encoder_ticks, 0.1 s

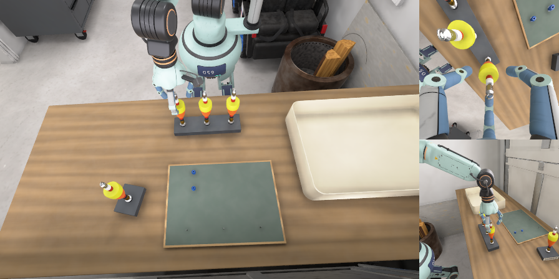R joints 17 8 101 4 60 42, 427 -126 174, 4 0 -100, 49 -87 2, 70, tips 0 -43 146, 37 22 146, -37 22 146. Torso joints 206. Base. Camera 842 -24 689, -46 -1 -89, 5 100 -4
2242,2136,3194,2094,2727,2527,70,0,-43,146,37,22,146,-37,22,146,206,0,0,2048

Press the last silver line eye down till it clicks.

2239,2164,3205,2091,2706,2529,70,0,-43,146,36,21,146,-38,22,146,206,0,0,2048
